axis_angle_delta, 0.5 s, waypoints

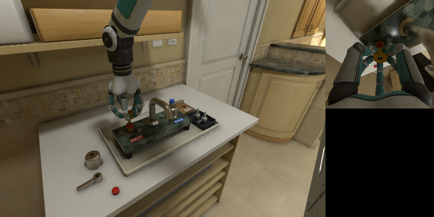R 646 82 157, -1 0 -100, -100 9 1, 31, tips 0 -23 146, 23 -7 146, 14 19 146, -13 19 147, -22 -7 147. Base. Camera 205 346 469, 61 -61 -51, -71 -71 0

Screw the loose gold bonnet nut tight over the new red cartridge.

position: 0.1 0.0 -1.1; rotation: -0.34 -0.86 -0.37 0.3; gripper: 1.6; thumb: 0.0 0.9 -0.4; index: -1.3 0.3 -0.6; middle: -0.7 -0.9 -0.5; ring: 0.6 -1.3 -0.7; little: 1.4 0.5 -0.7
base: 0.0 0.0 0.0
